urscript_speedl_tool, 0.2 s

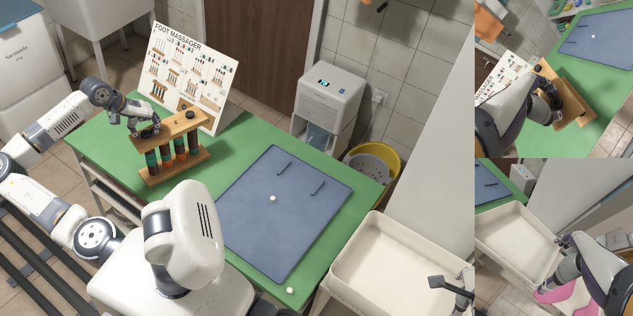R 485 914 372, 0 100 0, 48 0 88, 96, tips 15 -12 123, 21 106 124, 4 106 125, -13 107 122, -28 104 102. L -284 969 927, -1 100 0, -90 -1 -43, 33, tips 15 -23 124, 24 -71 126, 6 -71 125, -10 -40 64, -21 -40 57. Base. Camera 1186, 0 76 65, 100 0 0

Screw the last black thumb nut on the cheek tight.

speedl(in_tool([0.000, 0.000, 0.000, 0.00, 0.00, 0.00]), a=5) # right
rq_move(0) # right
set_thumb([0.000, 0.000, 0.000]) # right
set_index([0.000, 0.000, 0.000]) # right
set_middle([0.000, 0.000, 0.000]) # right
set_ring([0.000, 0.000, 0.000]) # right
set_little([0.000, 0.000, 0.000]) # right
speedl(in_tool([0.000, 0.000, 0.000, -0.03, 0.00, -1.82]), a=5) # left
rq_move(167) # left
set_thumb([0.000, 0.000, 0.000]) # left
set_index([0.000, 0.000, 0.000]) # left
set_middle([0.000, 0.000, 0.000]) # left
set_ring([0.000, 0.000, 0.007]) # left
set_little([-0.002, 0.002, 0.007]) # left
set_base([0.000, 0.000, 0.00])
